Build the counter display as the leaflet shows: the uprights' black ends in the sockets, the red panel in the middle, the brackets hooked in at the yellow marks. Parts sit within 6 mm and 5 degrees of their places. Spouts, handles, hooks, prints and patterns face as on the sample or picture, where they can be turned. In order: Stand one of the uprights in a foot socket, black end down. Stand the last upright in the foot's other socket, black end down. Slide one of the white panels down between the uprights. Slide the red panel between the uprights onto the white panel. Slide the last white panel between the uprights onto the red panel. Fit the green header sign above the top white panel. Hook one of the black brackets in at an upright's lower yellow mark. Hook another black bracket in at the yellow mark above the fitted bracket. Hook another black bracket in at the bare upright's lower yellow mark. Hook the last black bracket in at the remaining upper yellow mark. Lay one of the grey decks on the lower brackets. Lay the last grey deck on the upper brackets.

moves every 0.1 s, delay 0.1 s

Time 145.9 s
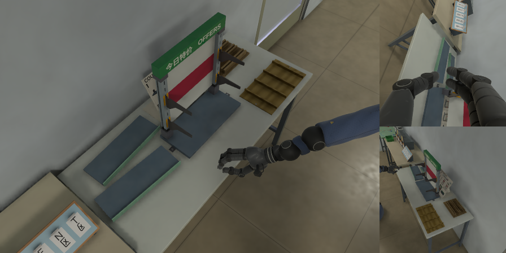C555 R530786404417555505448420531015t500481677i515518678m485518678e702693417

R451525500498508490500e426496523
R452524498498508490500
R452523498498507490500
R452524499498507489500e422500509
R451525500499508489500e418498505
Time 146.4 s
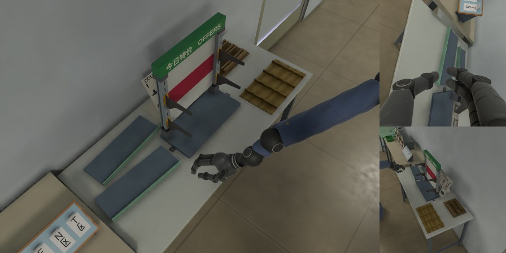C555 R505800405429569511440431541015t500481677i515518678m485518678e664692428

R450525500500508489500e418500501
R451525499500508490500e420504494
R452526498500509490500e420508489
R452525498502509490500e421510486
R451526498502509491500e422513481
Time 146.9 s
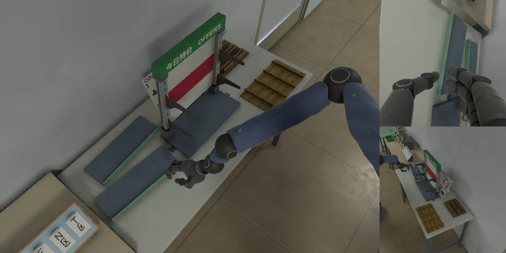C555 R479814406444581520435443551015t500481677i515518678m485518678e622693427

R451525498503510491500
R452525497504511491500
R451525495504511492500e424523464
R454524495505510493500e432528462
R471515496504507495500e457524473
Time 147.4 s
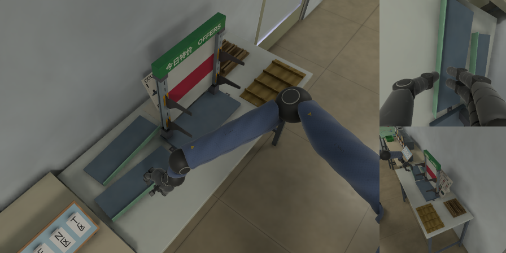C555 R454828406461587532437450560015t500481677i515518678m485518678e582702414

hold
R501499501
hold
R501501499
R500509500
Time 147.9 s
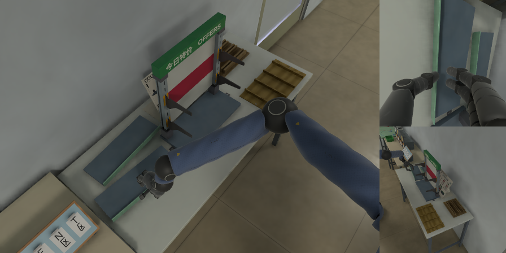C555 R450831405466587535438451561015t500481677i515518678m485518678e572707407

R500517500500500501500
R500521500
R501520500e498514496
R500515499
R500510499t500504500i500495500m500497500
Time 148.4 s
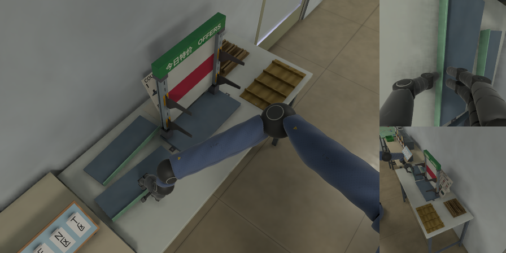C555 R450840406465587535439450562015t500481677i515518678m485518678e572713406

R500505498t500505500i500494500m500496500
R500502498t500505500i500494500
Rt500505500i500494500m500496501
Rt500505500i500499499m500496500
Rt500501500m500495500
Rt500508496i500491496m500494497
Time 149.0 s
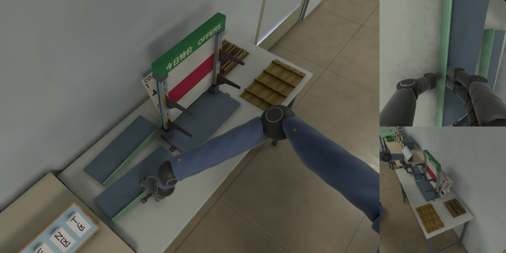C555 R450843406465587535439450561004t500487677i515514679m485514679e572715406

Rt500516491i500483493m500487494
Rt500523487i500478490m500482491
R501491498i500479491
R503476496t500521489e504488505
R510464490500499501500e510479510
R523462481499498501500e521478516
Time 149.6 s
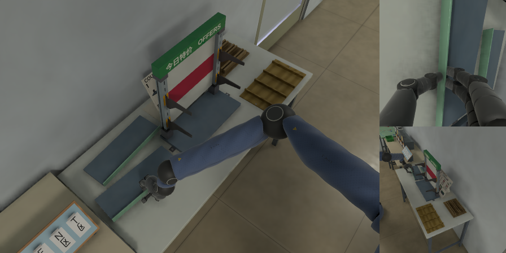C555 R450840405465587535439451562001t500489676i515512678m485513678e572713407

R534463473498498502500i500478490m500481491e528480518
R540464473498498502500e533482519
R542465476499498503500e536479520
R544469479499498502500t500519491i500476489m500479490e537481519
R544469483498497502500e541481518
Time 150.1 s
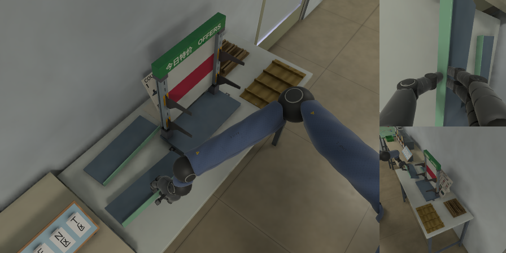C555 R467823394462587530438452561002t500490675i515514680m485515679e587701416

R546470486498497502500e545481518
R548471491498497502500
R550472495498497501500
R550473501499497501500e556483514
R549475506499498501500
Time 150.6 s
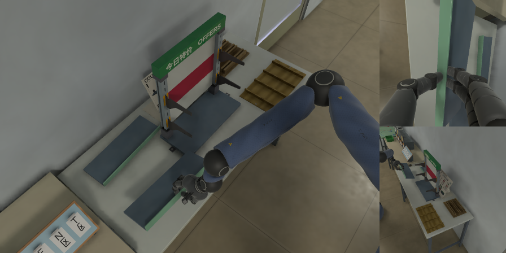C555 R492809388459588524435454560002t500489675i515514680m485515679e610692425

R549477512499498501500e564486510
R549478518499498501500e570488507
R547479523499497501500e572488504
R544481529499498500500e571491500
R541483534499498500500e566494498
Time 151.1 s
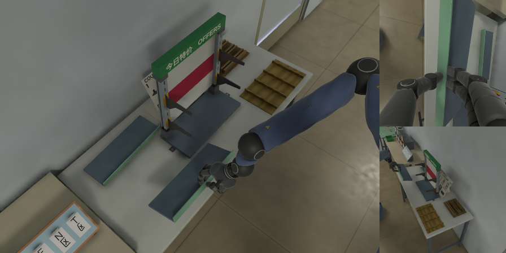C555 R518799395459589519432456559002t500489675i515514680m485514679e642684429

R538485537e562495495
R533486541501499501500e556495493
R530488544501499500500e549498492
R525489548502499500500t500519491i500475487m500479489e541497492
R521490550e535498492
